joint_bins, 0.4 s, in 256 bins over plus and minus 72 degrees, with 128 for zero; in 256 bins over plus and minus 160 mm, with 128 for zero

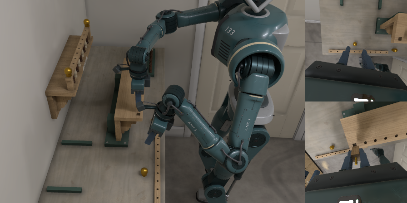R joints 84 -12 -85 63 82 -93 74, 449 138 231, 0 0 -100, 0 -100 0, 21. L joints 10 35 9 129 44 -115 9, 397 329 223, 35 -5 -94, -17 -99 -1, 36. Torso joints 484. Base. Camera 376 1169 1094, 1 -77 -64, -100 -3 2

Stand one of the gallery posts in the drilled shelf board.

126 126 127 125 126 130 127 1 128 128 128 128 128 128 128 83 128 128 128 128
